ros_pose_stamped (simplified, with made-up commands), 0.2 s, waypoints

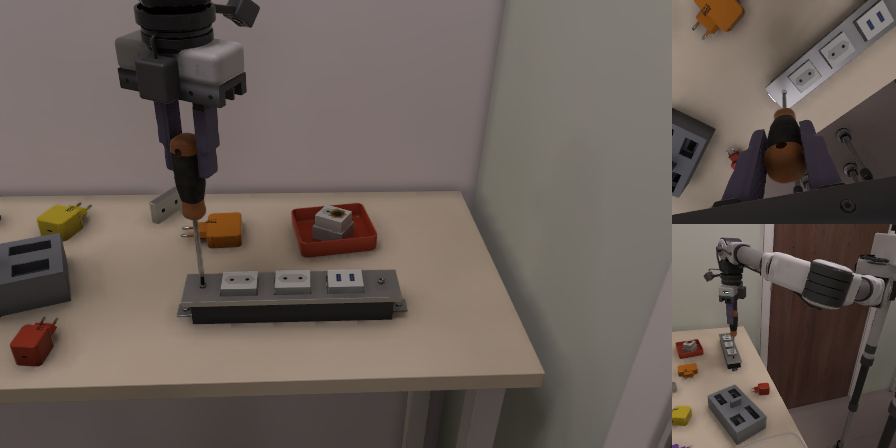R 708 24 195, 1 1 -100, -11 -99 -1, 28. Base. Camera 208 -280 474, 81 24 -53, 30 -95 2
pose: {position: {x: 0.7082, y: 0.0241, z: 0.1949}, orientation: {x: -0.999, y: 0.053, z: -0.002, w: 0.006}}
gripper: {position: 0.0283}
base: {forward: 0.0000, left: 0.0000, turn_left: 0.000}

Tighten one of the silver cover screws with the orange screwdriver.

pose: {position: {x: 0.7067, y: 0.0224, z: 0.1909}, orientation: {x: -0.856, y: 0.517, z: -0.004, w: 0.004}}
gripper: {position: 0.0187}
base: {forward: -0.0002, left: 0.0000, turn_left: 0.000}
